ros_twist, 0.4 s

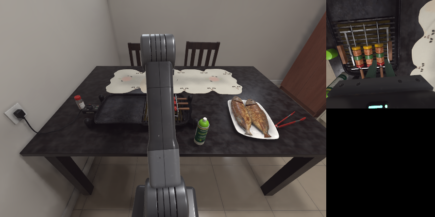R 698 8 205, 0 0 -100, 100 4 0, 22. Base. Head 2 40. Camera -83 3 671, 76 2 -65, 3 -100 0

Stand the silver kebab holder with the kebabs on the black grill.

twist: {linear: {x: -0.047, y: -0.001, z: 0.048}, angular: {x: 0.00, y: 0.00, z: 0.00}}
gripper: {position: 0.022}
cmd_vel: {linear: {x: 0.000, y: 0.000}, angular: {z: 0.000}}
head: {pan: 0.00, tilt: 0.00}
